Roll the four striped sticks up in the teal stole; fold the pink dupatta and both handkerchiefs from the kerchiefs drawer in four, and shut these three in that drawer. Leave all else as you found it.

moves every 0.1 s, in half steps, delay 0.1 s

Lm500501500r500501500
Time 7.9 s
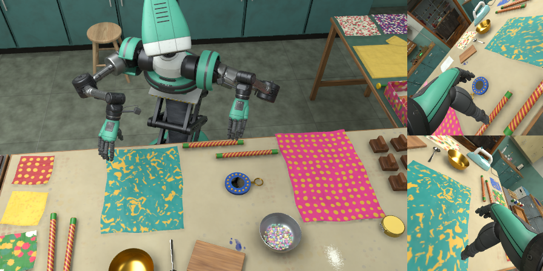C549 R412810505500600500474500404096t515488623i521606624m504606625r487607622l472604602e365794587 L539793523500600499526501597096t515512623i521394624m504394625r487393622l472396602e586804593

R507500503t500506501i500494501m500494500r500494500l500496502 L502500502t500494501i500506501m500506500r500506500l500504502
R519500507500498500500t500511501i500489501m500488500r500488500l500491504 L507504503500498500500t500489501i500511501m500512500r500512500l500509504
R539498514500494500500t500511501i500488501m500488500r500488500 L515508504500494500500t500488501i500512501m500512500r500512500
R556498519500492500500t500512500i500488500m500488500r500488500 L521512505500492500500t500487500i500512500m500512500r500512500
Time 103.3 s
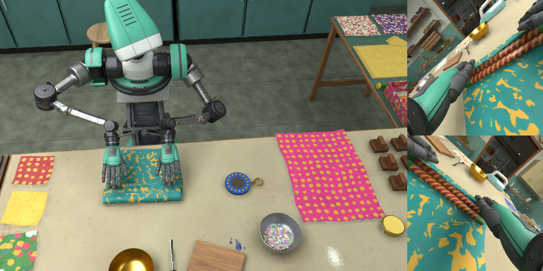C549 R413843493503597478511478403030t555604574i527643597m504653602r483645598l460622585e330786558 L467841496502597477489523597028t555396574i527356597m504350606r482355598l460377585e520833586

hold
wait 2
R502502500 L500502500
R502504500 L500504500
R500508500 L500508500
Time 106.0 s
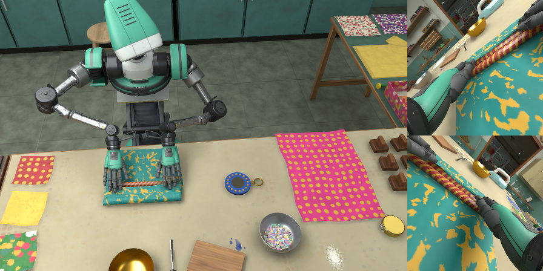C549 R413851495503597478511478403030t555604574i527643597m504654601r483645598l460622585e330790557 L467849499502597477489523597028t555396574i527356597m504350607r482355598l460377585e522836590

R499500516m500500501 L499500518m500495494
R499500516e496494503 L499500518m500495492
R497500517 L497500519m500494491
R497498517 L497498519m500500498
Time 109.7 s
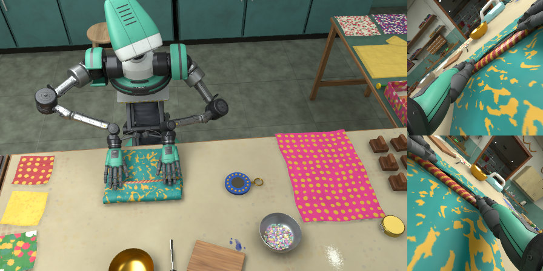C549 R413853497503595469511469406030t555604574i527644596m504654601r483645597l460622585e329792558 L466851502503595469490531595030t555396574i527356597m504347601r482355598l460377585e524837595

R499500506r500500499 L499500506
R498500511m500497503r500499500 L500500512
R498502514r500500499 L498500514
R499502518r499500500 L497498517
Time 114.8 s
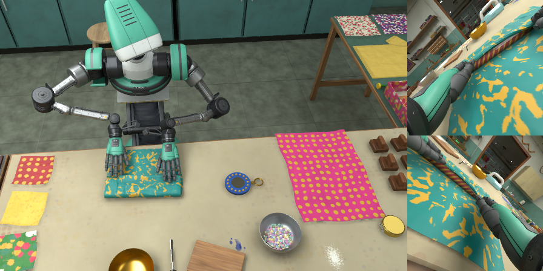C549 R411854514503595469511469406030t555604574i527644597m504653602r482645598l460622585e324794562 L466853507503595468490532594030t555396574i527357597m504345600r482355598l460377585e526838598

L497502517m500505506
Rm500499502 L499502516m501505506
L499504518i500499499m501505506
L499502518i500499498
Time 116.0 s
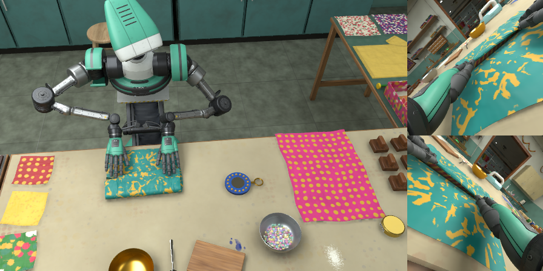C549 R411854514503595469511469406030t555604574i527644597m504653602r482645598l460622585e324794561 L465853517503595469490531594029t555396574i527355595m505349604r482355598l460377585e528839603

Li500498495m500499499
Li500499497m500499499
Li500502502m500499499
Li500504506
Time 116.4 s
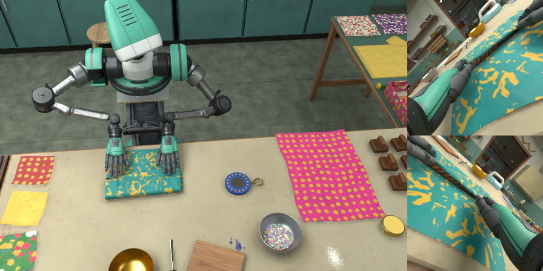C549 R411854514503595469511469405030t555604574i527644597m504654602r482645598l460622585e324794561 L465853517503595469490531594031t555396574i527353591m504347602r482355597l460377585e529839603

Li500502504
L501498504i500502504
R500500502 L499498506
R500500502502500500500e500494500 L499496508502500500500
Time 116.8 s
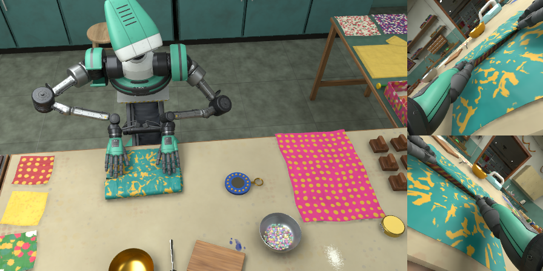C549 R411854514503595469511469405030t555604574i527644597m504654602r482645598l460622585e324794561 L465853518503595469490531594030t555396574i527355595m504347602r482355597l460377585e529839603

R501500504504500499500e502492500 L498496511504500499500i499503503
R499498504 L498496514i499503503
R499498504502500500500 L498496514502500502500r500501501
R500498502502500502500 L498496514504500501500i500502503
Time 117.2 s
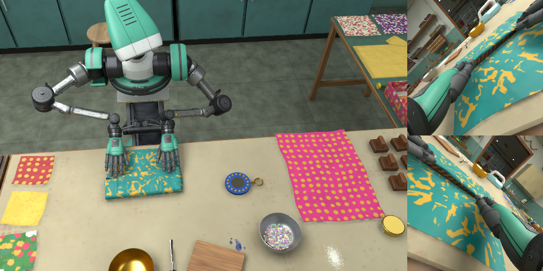C549 R411854515503596471511471405030t555604574i527644597m504654602r482645598l460622585e324793562 L464852520503595470490530595030t555396574i526357597m504347601r482355597l460377585e529838604

R500500502504500501500 L498498514
R500500502 L498498514m500501501
R498498502502500500500 L499498516502500500500i500500499m500501502
R499498504502500500500 L498498514504500501500i500499498
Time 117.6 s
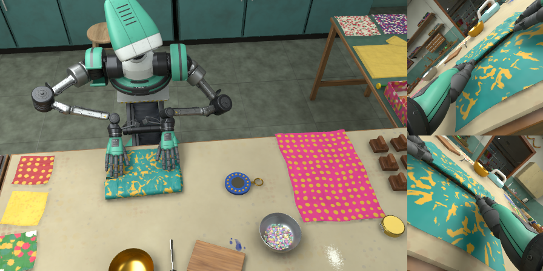C549 R411854515503596473511473404030t555604574i527644597m504654601r482645598l460622585e324792562 L464852523503596472490528595029t555396574i526358599m504346601r482356598l460377585e529838604

R501500504504500499500 L498498514504500501500
R500500502 L498498514504500499500r500499499
R500498502502500502500 L498498514506500499500i500499499m500502502
R500498502502500502500 L498498514506500501500m500501500
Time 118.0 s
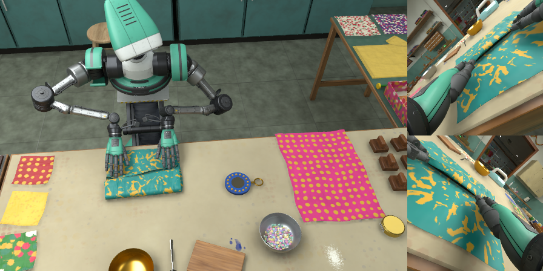C549 R411854516503597475511475404030t555604574i527644597m504654601r482645598l460622585e324792562 L464852527503597475490525596029t555396574i527357597m504347602r482355597l460377585e530838605

R500500502504500501500 L498500514506500501500m500500499e506496497
L500504510508500501500m500499499
R500500502502500500500 L499506504508500501500
R500500502504500499500 L499504496506500501500
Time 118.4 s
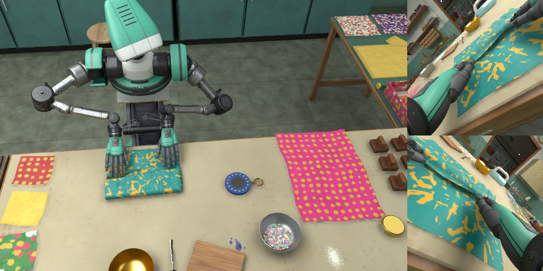C549 R411854516502597477511477403030t555604574i527644597m504654601r482645598l460622585e324792561 L464852529502598480489520597030t555396574i527356597m504347602r482355597l460377585e530838604

R498500502 L501502492504500501500
R498498500502500500500 L502500488
R500498500502500502500 L502500486
R500500500504500501500 L501500484
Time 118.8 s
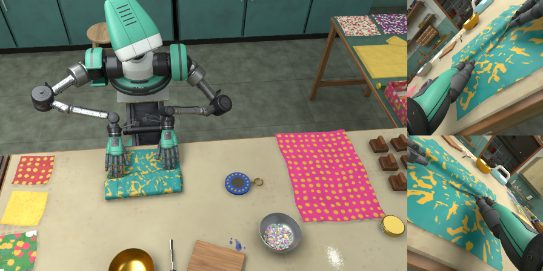C549 R410854517502598479511479403030t555604574i527644597m504654601r482645598l460622585e324792562 L464853527502598483489517598030t555396574i527356597m504347602r482355597l460377585e529838603

R500500502 L502500486
R500498500502500500500 L502500486
R500498500502500500500 L502498488
L502498489
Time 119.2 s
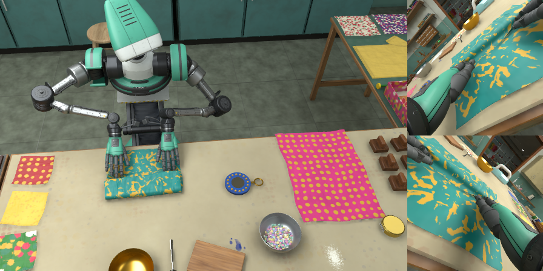C549 R411854517502598482511481402030t555604574i527644597m504654601r482645598l460622585e324791562 L464853524502598483489517598030t555396574i527356597m504347602r482355597l460377585e528838602

R500500500502500500500 L501500494
hold
hold
hold
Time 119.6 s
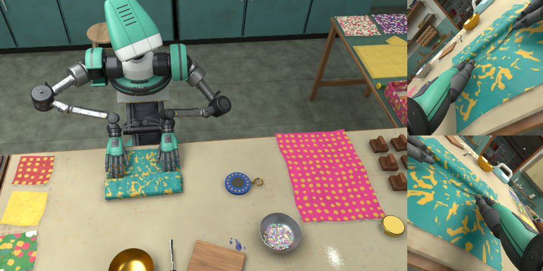C549 R411854517502598483511483402030t555604574i527644597m504654601r482645598l460622585e324791562 L464853523502598483489517598030t555396574i527356597m504347602r482355597l460377585e528838601

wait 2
R499504504 L501498504
R500508510 L499498508
R499506518 L498496514
R496502525 L497494521
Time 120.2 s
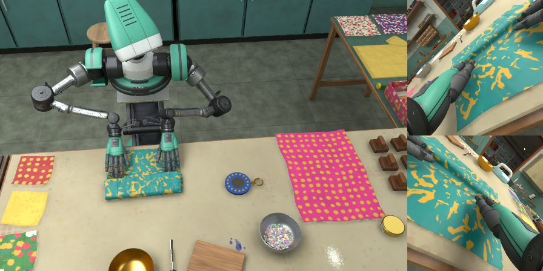C549 R411855518502598483511482402030t555604574i527644597m504654601r482645598l460622585e324792562 L464853524502598482489518598030t555396574i527356597m504347602r482355597l460377585e528838601

R496498529e498492502 L499488516498500498500
R496494527498500500500e496492503 L499484508494500499500
R497484517494500501500 L500484502490500500500
R499476504490500500500 L500488498490500500500
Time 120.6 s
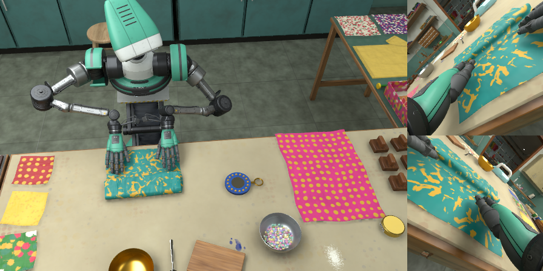C549 R410854523502598482511482402030t555604574i527643597m504654601r482645598l460622585e323791562 L464850527502598480489520597030t555396574i527356597m504347602r482355597l460377585e529838602

R501478496488500498500 L499494494488500498500
R502486489486500498500 L500498490488500498500
R503494481488500498500 L503500483489500498500
R504498473490500500500 L504502477490500500500
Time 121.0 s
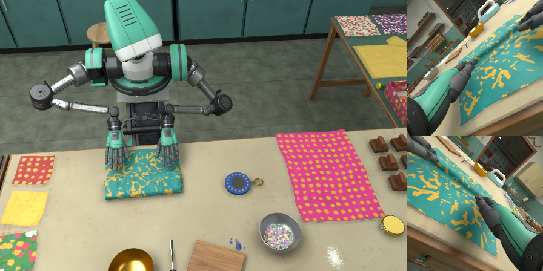C549 R410850522503596473511473404030t555604574i527643597m504654601r482645598l460622585e322791563 L464849525503596471490529595030t555396574i527356597m504347602r482355597l460377585e530838604

R503500469490500500500 L502500473490500500500
R503500469492500499500 L502500475492500499500
R503500469494500499500 L502500475
R505500469496500499500e507496495 L504500475496500499500e499494492
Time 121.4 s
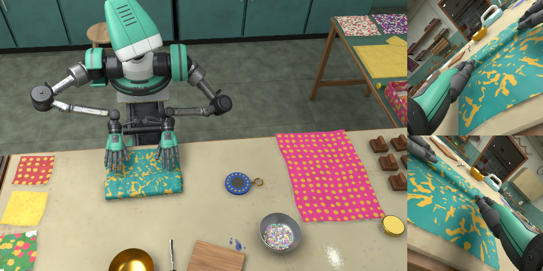C549 R411850516503594466511466406030t555604574i527643597m504654601r482645598l460622585e323792562 L464849520504594465490535593030t555396574i527356597m504347602r482355597l460377585e529838604

R505500471496500499500e509494494 L504500475e498494490
R504500471496500499500 L504500475496500501500
R503502469 L502504475
R503502469498500498500 L502502473498500500500
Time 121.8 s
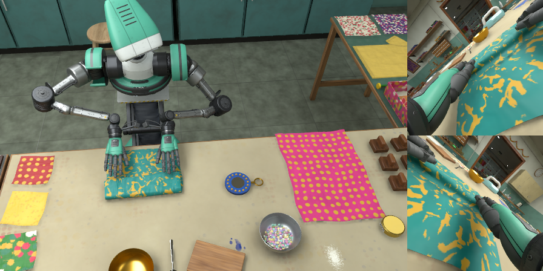C549 R411850509504593463510463408030t555604574i527643597m504654601r482645598l460622585e325792561 L465849514504593463490537592030t555396574i527356597m504347602r482355597l460377585e529837602

R503502469496500501500 L502502473498500498500
R503502469496500501500 L504502475
R504502471 L504504477498500500500
R504502473 L503504479
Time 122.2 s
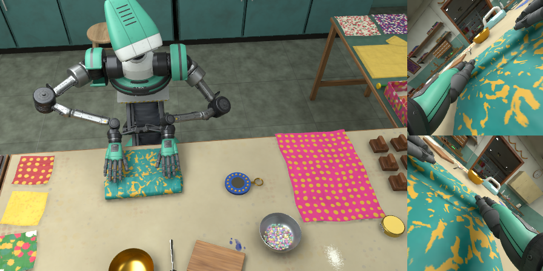C549 R412851502504592462510462408030t555604574i527643597m504654601r482645598l460622585e326793560 L466850508505592462490538592030t555396574i527356597m504347602r482355597l460377585e527838600

R503502479 L501502484
R502502486e507496495 L500500488
Re504494497 L501500494
hold
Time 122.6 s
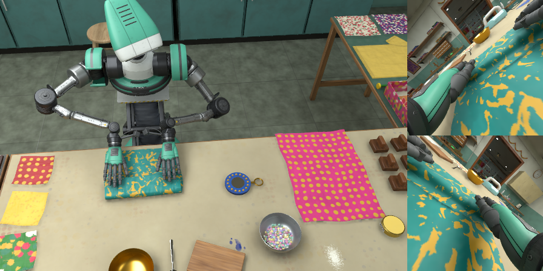C549 R413852497504592462510461408030t555604574i527643597m504654601r482645598l460622585e328793558 L466850504504592461490539592030t555396574i527356597m504347602r482355597l460377585e526838598

hold
hold
R500502500 L500502500
R500506500 L500506500
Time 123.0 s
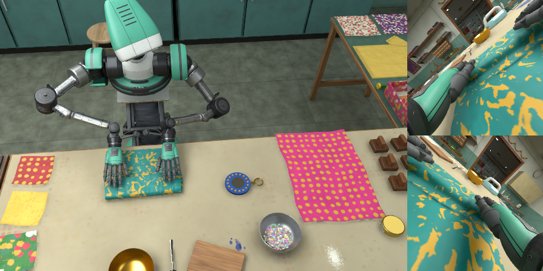C549 R413851497504592461510461408030t555604574i527643597m504654601r482645598l460622585e328792558 L466850504504592461490539592030t555396574i527356597m504347602r482355597l460377585e526838598

R500510500 L500510500
R500512500 L500512500
R500514500 L500514500
R500514500 L500516500
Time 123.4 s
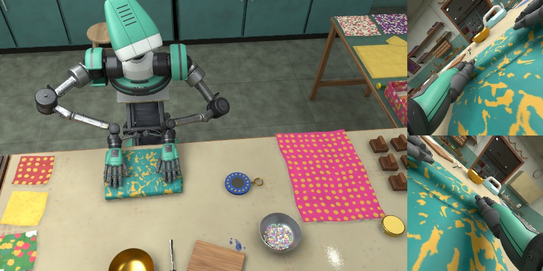C549 R413853497504592461510461408030t555604574i527643597m504654601r482645598l460622585e328793558 L466852504504592461490539592030t555396574i527356597m504347602r482355597l460377585e526839599

R500512502 L500512500
R500508502 L498508500
hold
Rm501498503
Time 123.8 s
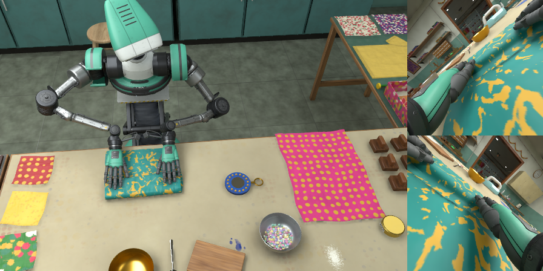C549 R413856497504592461510461409031t555604574i527644597m504655600r482645597l460622585e329795558 L466855504504592461490539591031t555396574i527356596m504345600r482355597l460377585e526839600

Rm501497504 L500502500m501503503
Lm501503504
Rm501496504 Li500501501m501504504
Rm501496505 Lm501504505
R500502498m501496505
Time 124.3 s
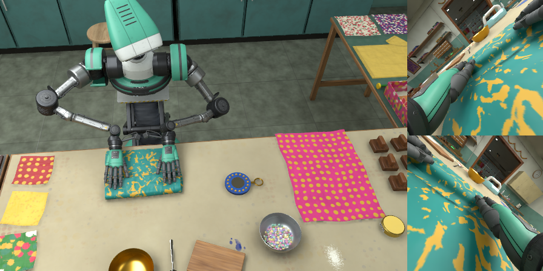C549 R413856497504592461510460409031t555604574i527644596m504655600r482645597l460622585e329795558 L466855504504592460490540591030t555396574i527356596m504345600r482355597l460377585e526839600

R501502496m501495505 L501502496m501504505
R501502492m501495505 L501502492m501505506
R502502488502500500500m501495505 L502502486
R503502483 L503502481m501505506
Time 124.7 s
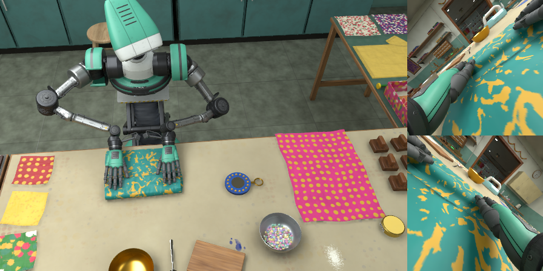C549 R413856496504592460510460409030t555604574i527644597m504654601r482645598l460622585e329795558 L466855503504592460490540591030t555396574i526357597m504345601r482355597l460377585e525839600

R503504481m501495505 L503504481m501505505e498494488
R503504481m501495505 L503504481r500501501e498494488
R501504482 L503504479e496496488
R501504482 L503504479i500500501m500504504
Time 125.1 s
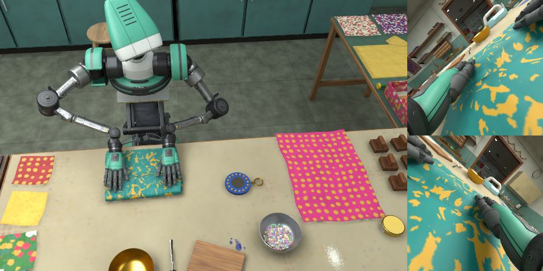C549 R413856492504592460510460409030t555604574i527644596m505653602r482645597l460622585e330795557 L467855499504592460490540591029t555396574i527356596m505347602r482355597l460377585e525839598

R503502481 L503504481r500501501
R503502481i500499502r501499501 L503502481m500502503
R503504479m500498503e509494494 L503502479i500502502
R503504479i500499501m500498503 L502504477m500502503
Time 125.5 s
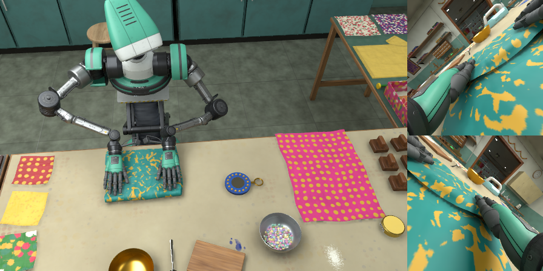C549 R414856489504592460510460409029t555604574i527644597m505652603r483645598l460622585e331795556 L467855495504592460490540591030t555396574i527356597m505347602r482355597l460377585e523838595

R503502479m500497504 L503504479i501500500
R503502479i500501499r499501499 L503504479i500499499
R503502479i500501499 L503504479m500504505
R501502482m499496506 L503502481i500500499
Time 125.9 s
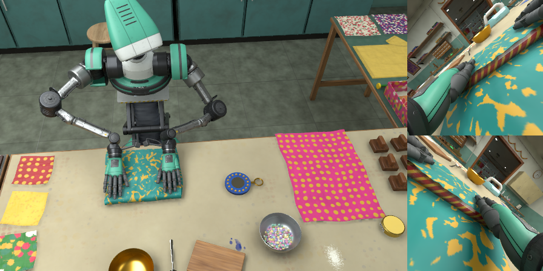C549 R414856484504592460510460409031t555604574i527644597m505654601r482645597l460622585e333795555 L468855491504592460490540591031t555396574i527356597m504345600r482356598l460377585e522838593

R501504482 L503502481m500503504
R501504484 L503504483m500504504
R502504488 L502506488m500503502r500499500
R501504492i500499501m500495506 L501504492i500500501m500504503r500500501
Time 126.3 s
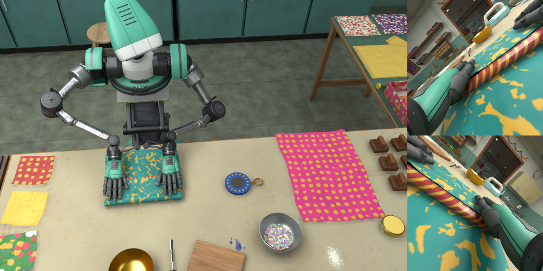C549 R415856481504592460510460409031t555604574i527644596m504654602r482645597l460622585e335795555 L468855487504592460490540591030t555396574i527356596m504345601r482355597l460377585e520838591

Rm500495505 Lm500506505
Rm500496504 L502502498i500502502r500501500
Ri500499501m500497503 Lm501506505
Rm500496504 Li500502502m501505506r500499499
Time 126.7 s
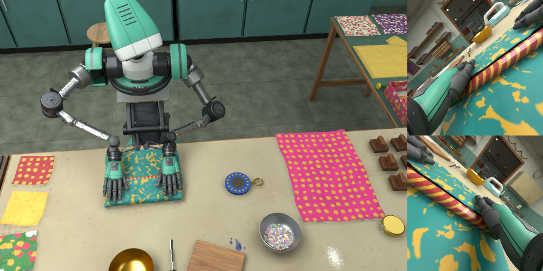C549 R415856480504592460510460409030t555604574i527644597m504653602r482645597l460622585e335795554 L468855486504592460490540591029t555396574i527356596m504348602r482355597l460377585e520838591

Lm501503504r500499498
Lm500505506
Ri500498501m500496504 Lm500503504r500500499
Li499501502r500501501
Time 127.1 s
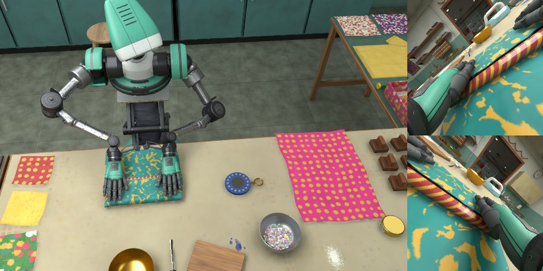C549 R415856480504592460510460409030t555604574i527644596m504653602r482645597l460622585e335795554 L468855486504592460490540591029t555396574i527356596m505348603r482354596l460377585e520838591

hold
hold
Ri500498502 Li500501500
Ri500498503
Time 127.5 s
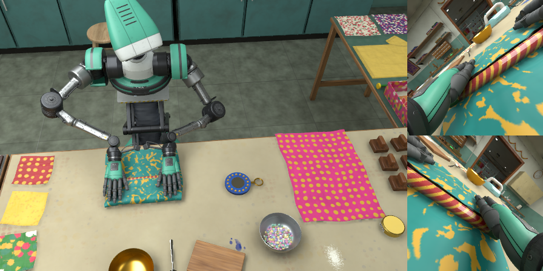C549 R415856480504592460510460409029t555604574i527643596m504653602r482645597l460622585e335795554 L468855486504592460490540591030t555396574i526356597m505347602r482355597l460377585e520838591

Li500500499
Ri500499502 Li500500499
Li501500498
Ri500499501m500497503 Li501499498
Li501499497m500503503
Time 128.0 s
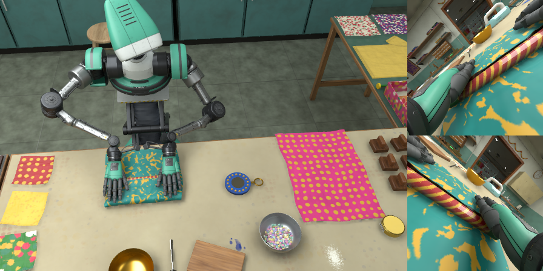C549 R415855480504592460510460409029t555604574i527643597m504653602r482645597l460622585e335795554 L468854486504591460490540591029t555396574i526357597m505347602r483355597l460377585e520838591

Rm500497504 Li501498496
Rm500497504 Li501497495
Li501497493
Li501496492
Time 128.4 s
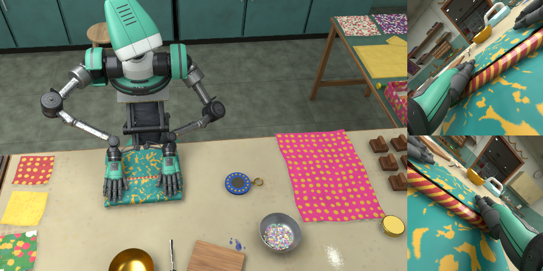C549 R415856480504592460510460409030t555604574i527644596m504654602r482645597l460622585e335795554 L468855486504592460490540591030t555396574i527356596m505346601r482355597l460377585e520838591

Ri499499502 L500504500i500500498
Li500502503m499504505
Lr500501501
Ri500498502 Li499502504
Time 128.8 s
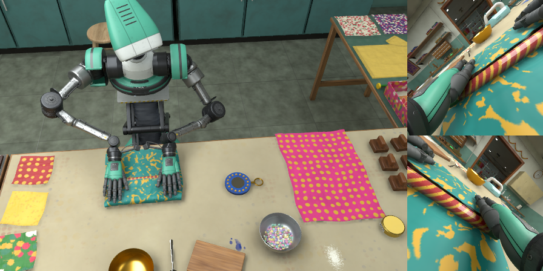C549 R415856480504592460510460409030t555604574i526644597m504654602r482645597l460622585e335795554 L468855486504592460490540591031t555396574i527355593m504346601r482355597l460377585e520838591

Lr500501502
R498500500i500498502 L500500500m500505506
R499492504 L501492504i500501501
R498484511504500501500 L500484510504500501500m500504505
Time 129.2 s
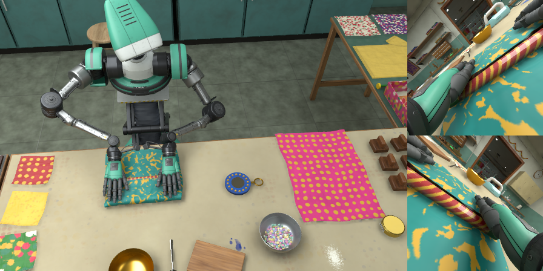C549 R415855480504592461510460409029t555604574i527643597m505653603r482645597l460622585e335795554 L468854487504592460490540591030t555396574i527356596m504346602r482355598l460377585e520838591

R497474521506500501500i500500501e490476504 L499474520508500501500m500504504r500500499
R497470531508500501500i500501499m500499500 L497470531508500501500m500502502
R495474543508500501500m500502497 L494474541508500501500m500498498e515488504
R494480550508500501500i500502497m500503496 L495478547508500501500m500496496
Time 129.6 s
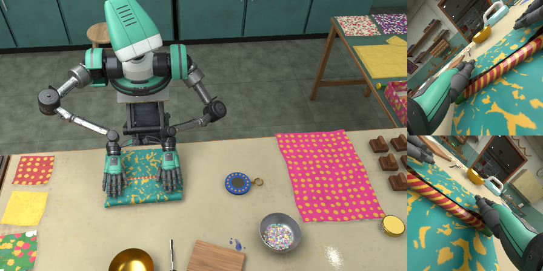C549 R414850486504594465510465407027t555604574i526642599m504650605r482645597l460622585e333791555 L468849492504593465490536593028t555396574i527357597m504350606r482355597l460377585e521837591

R494486550508500501500i501503497 L494484552508500501500m500497496
R494492552510500500500 L494490552510500500500
R494492552509500503500 L494494552510500500500m500500499
R494494552509500503500i500501498e485490510 L494496552508500501500m500501500
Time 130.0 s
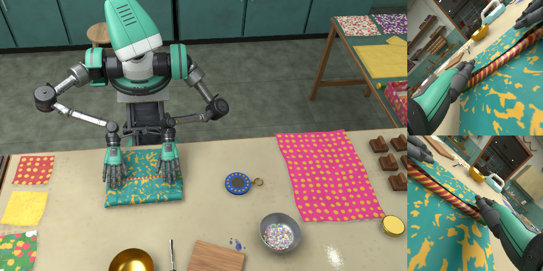C549 R413848497504596471510470405030t555604574i527644597m504653602r482645597l460622585e328789558 L467846503503595471490530595028t555396574i527357597m504349605r482355597l460377585e525835593

R494498552508500501500i500500499e485490510 L494496552508500501500m500501500
R494500552508500501500i500499500e485492510 L494498552508500501500m500496495
R492500552508500501500 L492500552508500501500
R494498552508500501500 L494498552508500501500
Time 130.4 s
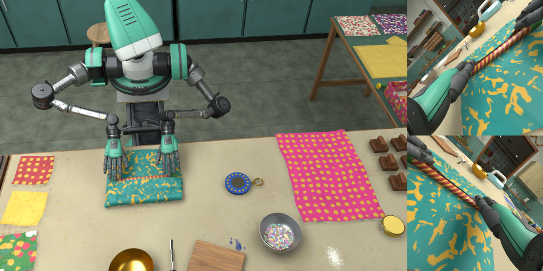C549 R411847509503597476511476404029t555604574i527643597m504653602r482645597l460622585e325788561 L465846515503597476490524596027t555396574i527357597m504351608r482355597l460377585e527835596

R494504550509500503500 L494502552511500502500
R495512543509500503500 L495510543509500503500
R498528527506500501500 L496528527506500501500
R500536510e503510495 L498536511504500499500m500501500
